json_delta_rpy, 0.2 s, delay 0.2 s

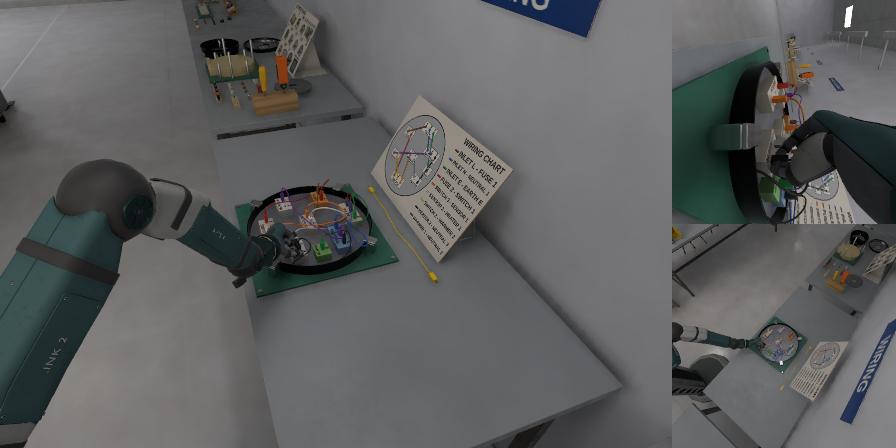R 637 -382 61, 21 -63 -75, 97 5 23, 0, tips 14 38 123, 17 60 126, 6 45 63. Base. Camera -104 -353 766, 75 -13 -65, -17 -99 0

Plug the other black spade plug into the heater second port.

{"arm": {"position": {"x": -0.3, "y": 2.5, "z": 4.8}, "grip": 0.07, "thumb": {"thumb_x": -0.3, "thumb_y": -3.1, "thumb_z": -0.1}, "index": {"index_x": 0.6, "index_y": 2.5, "index_z": 0.1}}}
